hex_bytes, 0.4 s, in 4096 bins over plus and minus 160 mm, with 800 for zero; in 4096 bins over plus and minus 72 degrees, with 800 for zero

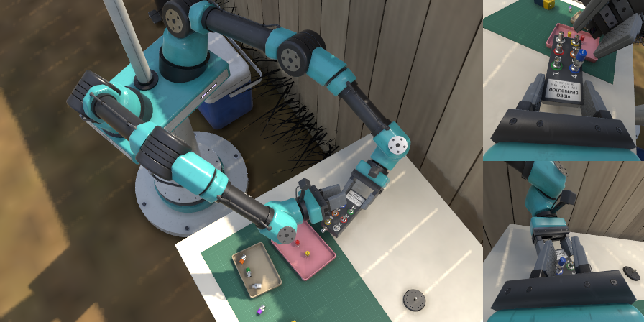R 133 1448 641, 94 1 34, 31 -43 -85, 28. L 186 1519 660, -60 42 -67, -74 1 67, 60. Camera 1585, -9 88 46, 100 10 0

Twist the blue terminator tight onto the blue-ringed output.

8387FC80EA1D8AC4BFB28800800801800800800781
